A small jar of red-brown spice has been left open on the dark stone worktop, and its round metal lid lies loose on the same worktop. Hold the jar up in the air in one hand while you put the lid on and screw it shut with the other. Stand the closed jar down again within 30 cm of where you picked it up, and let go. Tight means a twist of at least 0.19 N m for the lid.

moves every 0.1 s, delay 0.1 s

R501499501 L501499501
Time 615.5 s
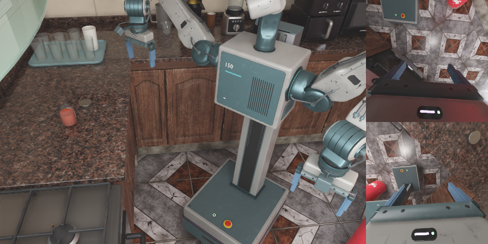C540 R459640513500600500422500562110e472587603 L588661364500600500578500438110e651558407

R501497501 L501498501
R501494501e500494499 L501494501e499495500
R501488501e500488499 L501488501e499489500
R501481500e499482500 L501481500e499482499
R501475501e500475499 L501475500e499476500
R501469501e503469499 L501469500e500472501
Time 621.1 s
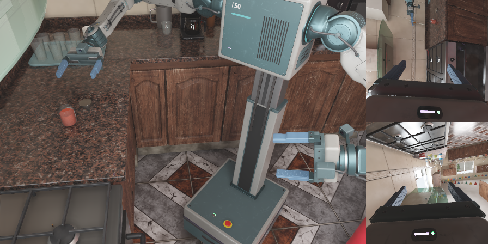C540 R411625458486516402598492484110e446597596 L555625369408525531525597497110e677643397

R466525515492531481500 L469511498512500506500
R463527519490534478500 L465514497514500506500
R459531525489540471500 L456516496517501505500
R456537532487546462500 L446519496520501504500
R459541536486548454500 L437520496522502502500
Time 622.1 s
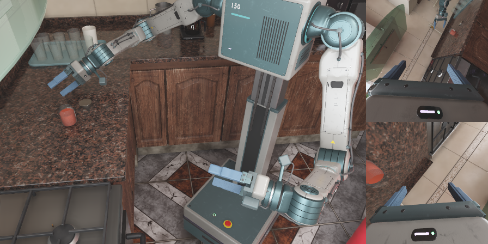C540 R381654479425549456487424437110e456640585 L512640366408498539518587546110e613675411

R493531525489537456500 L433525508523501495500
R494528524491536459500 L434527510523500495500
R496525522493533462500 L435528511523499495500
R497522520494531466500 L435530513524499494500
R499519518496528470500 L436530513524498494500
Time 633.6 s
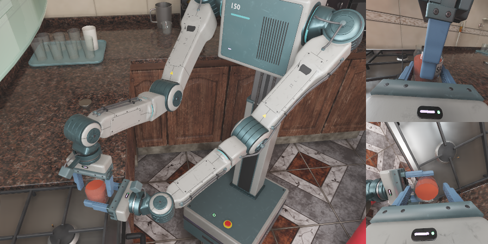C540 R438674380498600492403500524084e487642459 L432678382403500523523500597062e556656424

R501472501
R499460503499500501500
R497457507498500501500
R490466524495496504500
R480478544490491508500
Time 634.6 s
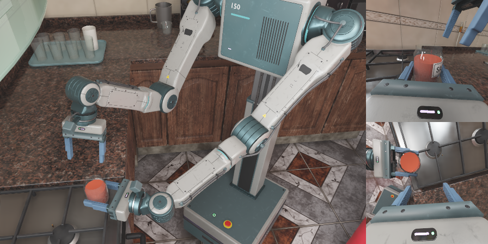C540 R427662402489597477401489501084e481656475 L432677382403500523523500597062e556656424

R467541565507465507500
R468540566508465506500
R469538568508465505500
R471534571508465505500
R473530573507465504500
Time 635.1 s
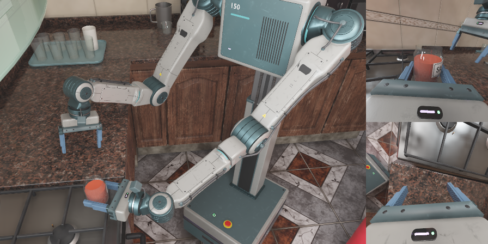C540 R412680431490598481416482450104e470666507 L432677382403500523523500597062e556656424

R475527576507464504500
R476523577507464504500
R478519579508464503500
R480515580508464503500
R482510582508463502500
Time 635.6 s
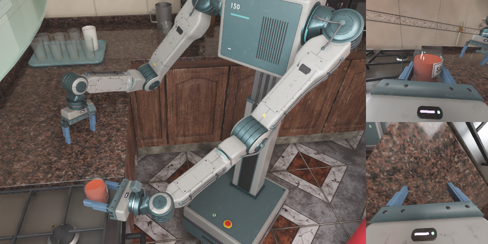C540 R402690458493599486447484417104e463666531 L432677382403500523523500597062e556656424

R484505583508463501500
R486498584508462500500
R488493584508462500500
R488492584507462499500
R488494583506464498500
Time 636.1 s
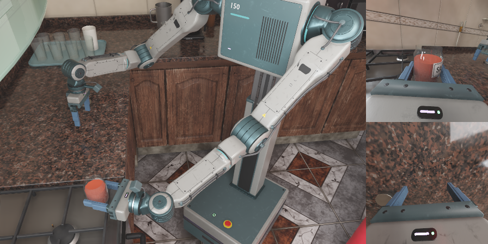C540 R395693492497600494496494400104e456655562 L432677382403500523523500597062e556656424

R487498577505468498500
R486503568503473499500
R487505552502482500500
R490505537501490500500
R494502522
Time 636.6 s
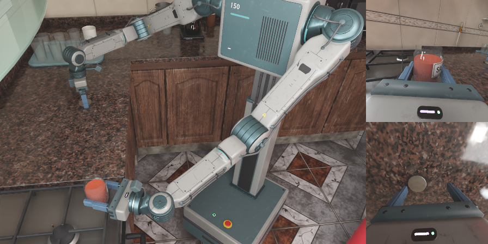C540 R389693521500600499538500407104e452633587 L432677382403500523523500597062e556656423

R497500512
hold
hold
hold
hold
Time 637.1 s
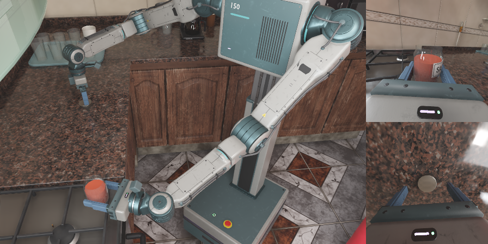C540 R387694527500600500541500409104e452629590 L432677382403500523523500597062e556656423

R501511500
R500523499
R500527498
R499522499
R500513500
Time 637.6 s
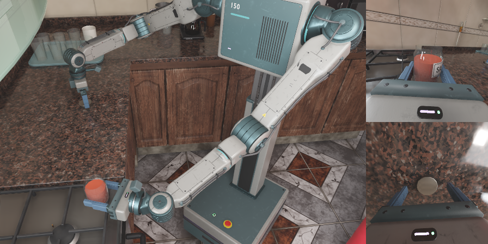C540 R387700526500600500541500409104e454634587 L432677382403500523523500597062e556656423

hold
hold
hold
hold
hold
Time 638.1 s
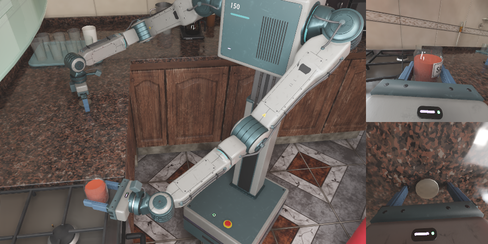C540 R386703526500600500541500409104e455637586 L432677382403500523523500597062e556656423

R501498500500500500460
R502498500500500500460
R502498500500500500460
hold
R502498501500500500460
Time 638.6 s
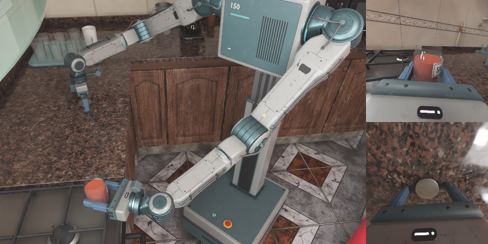C540 R386704526500600500541500409087e455638586 L432677382403500523523500597062e556656423

R501498501500500500460
R501498501500500500460
R501498500500500501460
R502498500500500501460
R502498500500500500490
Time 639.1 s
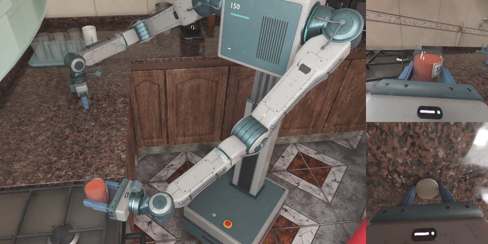C540 R386704526500600500541500409058e455638585 L432677382403500523523500597062e556656423

R502490500500499500490
R501477499499497500490
R500475485498496501500
R498486461497498501500
R499501436496500501500
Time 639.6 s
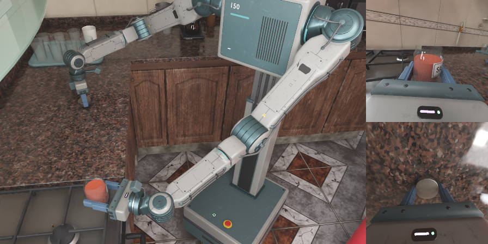C540 R386699525499600499543500410057e453635587 L432677382403500523523500597062e556656423

R500510420496501501500
R503511413496501501500
R507507410 L502498500
R511500411497500501500
R515493411497499500500
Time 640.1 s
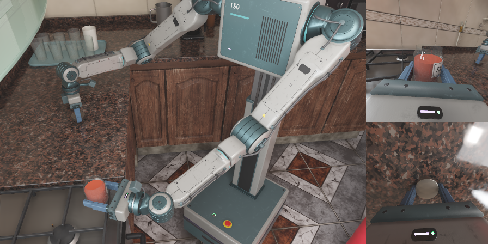C540 R386702492499600494543495410057e455657552 L432678382403500523523500597062e556656424

R517487413498498500500
R518482413498497500500
R520478415499496501500
R522473417499496501500
R525468419499495501500
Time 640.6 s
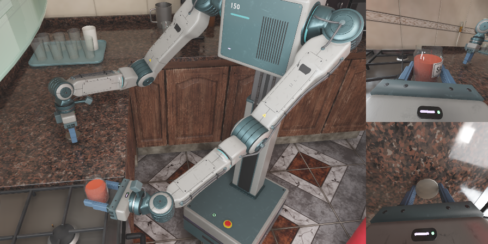C540 R392698461499600491545492411057e458661525 L432677382403500523523500597062e556657424

R527464422499495501500
R528460424500495502500
R530457427500495502500
R532453429500494503500
R534451432500494503500
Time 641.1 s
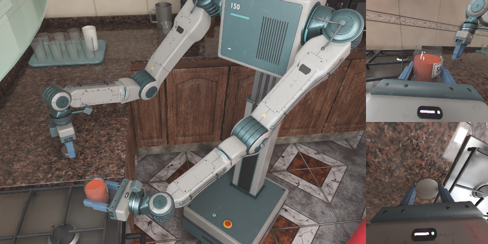C540 R402685429499600491551493414057e464657496 L432677382403500523523500597062e556657424

R536449434501493503500
R539449436501493503500
R544454438502493502500
R551462438503492501500
R554474443505491499500
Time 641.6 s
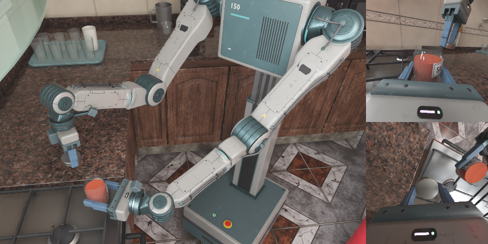C540 R416666403496600492559496419057e472646472 L432677382403500523523500597062e556657424

R555486450506491498500
R548495461506492497500
R537499472504494497500
R524499484502496498500
R513499493501498499500
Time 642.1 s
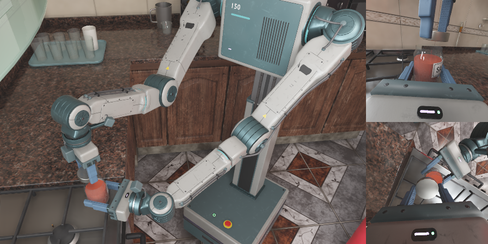C540 R435660383499600499568500426057e483635456 L432677382403500523523500597062e556657424

R506499498
hold
hold
hold
R501501500
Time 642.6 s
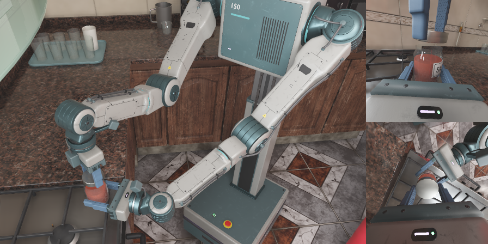C540 R438661381500600500569500428057e484634454 L432677382403500523523500597062e556657424

R500505500
R500509500
R500510501
R501509501500505500500
R501506501500514500500
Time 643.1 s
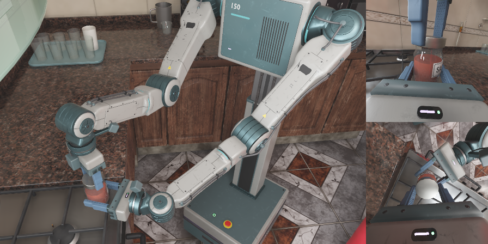C540 R438663381500600500569500428057e484634455 L432677382403500523523500597062e556657424

R502503501500528500500
R501501501500543501500
R501500501500554501500
R501500501500560500500
R501500501500563500500
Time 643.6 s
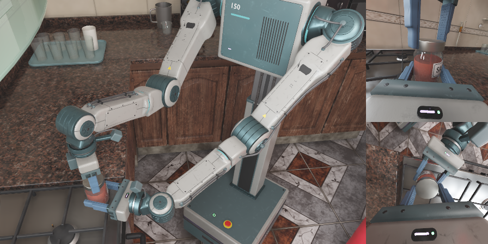C540 R438665381500600500527500404057e484635455 L432678382403500523523500597062e556656424

R501500501500564500500
R502500501500565500500
R502500501500565500500
R502500501500565500500 L502497501
R502500501499565500500
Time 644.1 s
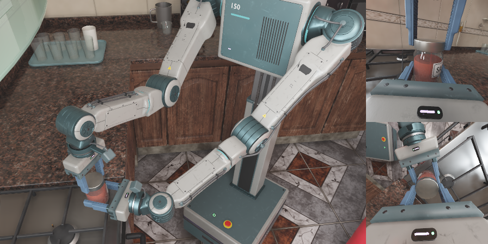C540 R438665381500600500450500413057e484634455 L432678382403500523523500597062e556656424

R502499501499565500500
R502499501499565499500
R502500501499565499500
R501500501499565499500
R501500501499564499500
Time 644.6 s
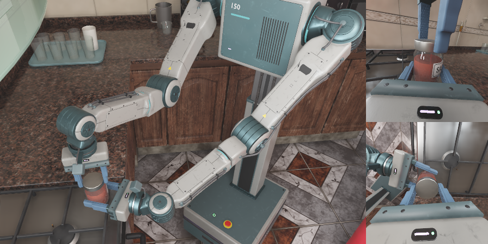C540 R438665381499600500401499484057e485635455 L432678382403501523523500597062e556656424

R501499501499564499500
R501499501499564500500
R501500501499565500500
R501500501498565500500
R501499501498565500500
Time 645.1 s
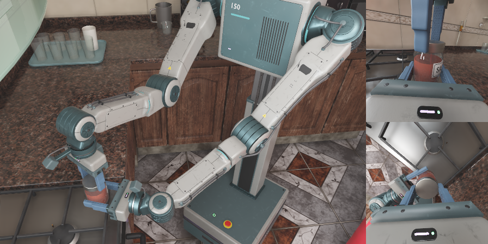C540 R438665381500600501426499567057e485634455 L432678382403501523523501597062e556656424

R501499501498564500500
R501499501499564500500
R501500501499564500500
R501500501499558500500
R501499501499548501500
